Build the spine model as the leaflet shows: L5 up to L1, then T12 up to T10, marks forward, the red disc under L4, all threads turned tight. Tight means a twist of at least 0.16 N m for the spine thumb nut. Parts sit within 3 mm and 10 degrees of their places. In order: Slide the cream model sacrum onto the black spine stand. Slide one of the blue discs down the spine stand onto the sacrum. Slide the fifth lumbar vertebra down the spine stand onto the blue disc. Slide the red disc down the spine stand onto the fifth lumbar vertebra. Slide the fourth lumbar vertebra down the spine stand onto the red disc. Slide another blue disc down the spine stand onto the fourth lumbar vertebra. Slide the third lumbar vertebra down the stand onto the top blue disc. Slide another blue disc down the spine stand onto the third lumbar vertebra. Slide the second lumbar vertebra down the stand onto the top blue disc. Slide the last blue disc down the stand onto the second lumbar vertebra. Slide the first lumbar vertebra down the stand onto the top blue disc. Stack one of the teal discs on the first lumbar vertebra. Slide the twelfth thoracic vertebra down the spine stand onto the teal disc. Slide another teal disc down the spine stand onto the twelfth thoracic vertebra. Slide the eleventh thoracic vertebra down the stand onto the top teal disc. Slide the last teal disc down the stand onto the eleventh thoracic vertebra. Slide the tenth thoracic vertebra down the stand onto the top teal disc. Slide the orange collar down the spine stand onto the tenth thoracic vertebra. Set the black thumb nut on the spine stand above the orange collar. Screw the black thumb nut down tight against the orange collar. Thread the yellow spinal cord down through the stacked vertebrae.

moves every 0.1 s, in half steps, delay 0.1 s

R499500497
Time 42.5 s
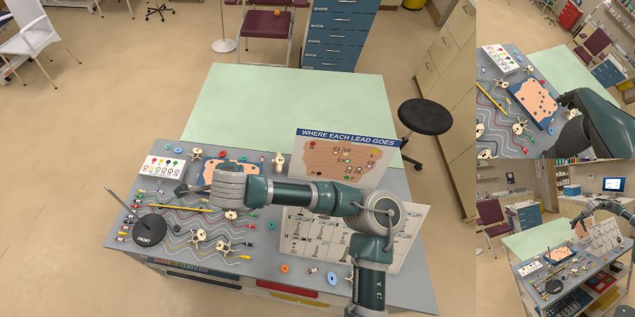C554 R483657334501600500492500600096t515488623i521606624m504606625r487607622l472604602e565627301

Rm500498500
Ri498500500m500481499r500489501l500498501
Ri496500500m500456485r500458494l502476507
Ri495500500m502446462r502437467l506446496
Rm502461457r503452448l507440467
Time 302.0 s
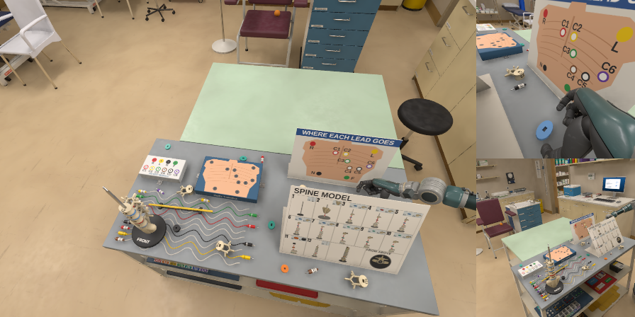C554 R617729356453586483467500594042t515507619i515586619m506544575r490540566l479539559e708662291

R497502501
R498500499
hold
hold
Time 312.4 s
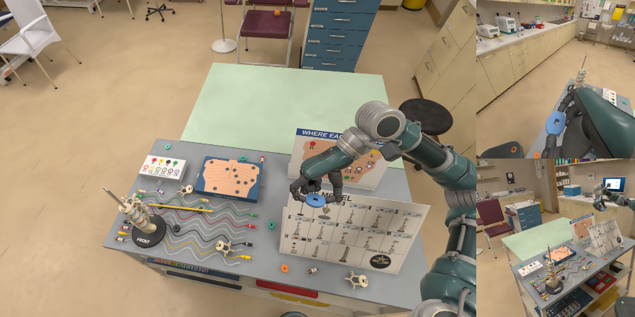C554 R533632309497587450400500506025t518520607i516575608m506545563r490543556l478542551e625630310

B557556500
B557556500
B557556500
B556555499
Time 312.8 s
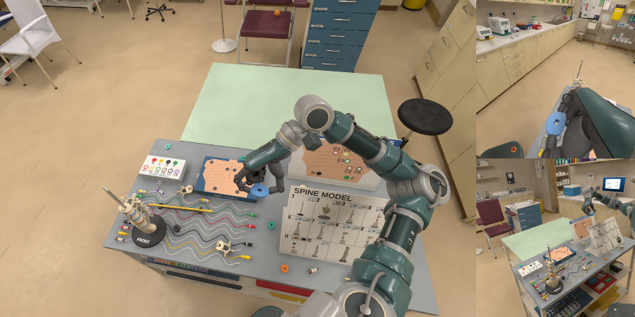C554 R501632316497586450400500506026t517519607i516575608m506545563r490543556l478542551e594630317

B556554499
B554553500
B553552500
B552551500
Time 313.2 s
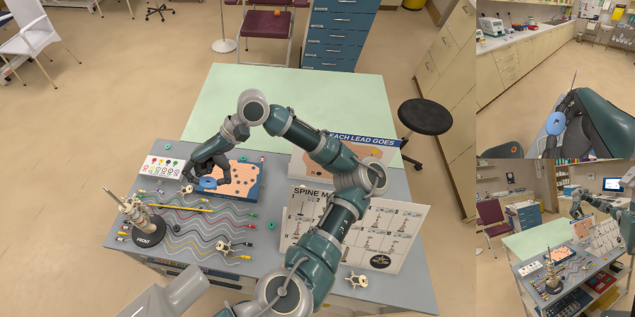C554 R470632323497587450400500506026t517519607i516575608m506545563r490543556l478542551e563630324

B551549499
B548547500
B546545500
B544543500
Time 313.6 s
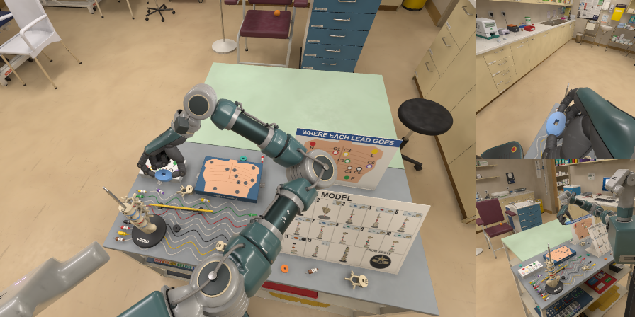C554 R442632330497586450400500507026t517519607i516575608m506545563r490543556l478542551e534630330

B541540499
B538537500
B535534500
B533532500
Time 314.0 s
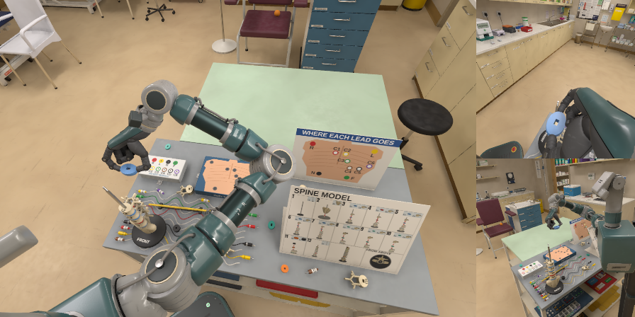C554 R418632335497586450400500507026t517519607i516575608m506545563r490543556l478542551e511630335

B529529499
B526525500
B522521500
B519518500
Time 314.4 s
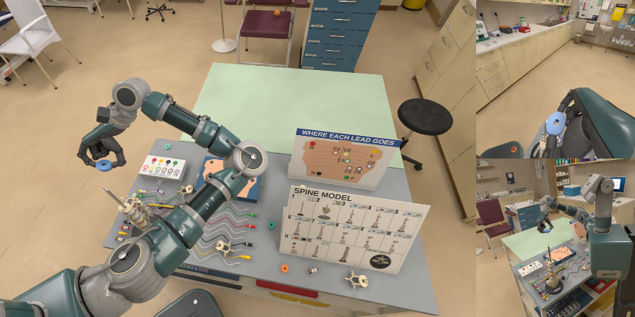C554 R402632338497586450400500507026t517519607i516575608m506545563r490543556l478542551e495630339

B515515499
B511511500
B507507500
B504504500
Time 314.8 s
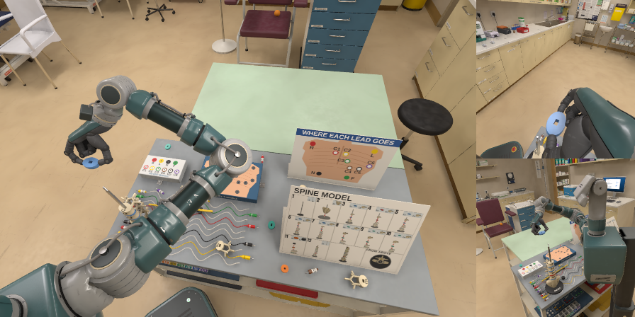C554 R392632340497586450400500507026t517519607i516575608m506545563r490543556l478542551e485630341

hold
hold
hold
hold
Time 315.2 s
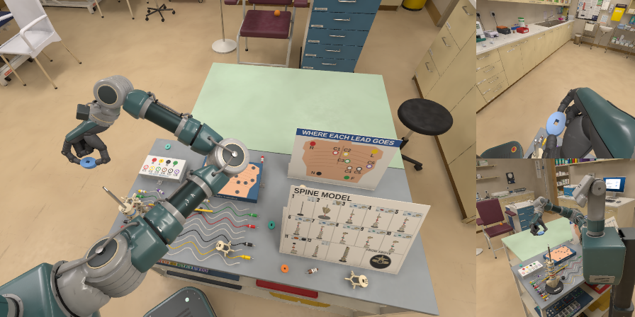C554 R392632341497587450400500507026t517519607i516575608m506545563r490543556l478542551e484630341

R496508494
R495518491
R496526490
R494530489
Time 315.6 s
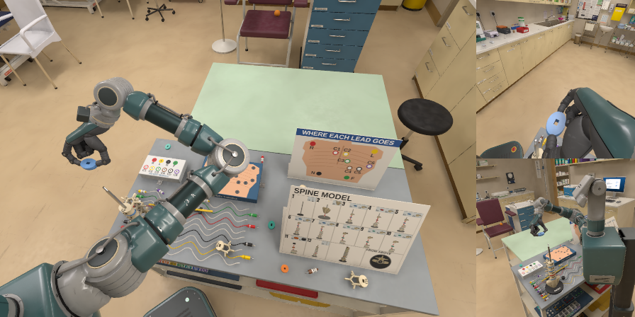C554 R391634340497587450400500507026t517519607i516575608m506545563r490543556l478542551e485631341

R494534489
R492532488500498500500
R494528489
R495522491
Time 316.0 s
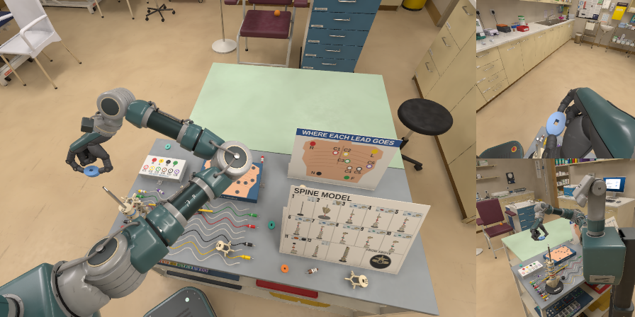C554 R390640338497586450400500506026t517519607i516575608m506545563r490543556l478542551e486631339

R496514494
hold
hold
hold
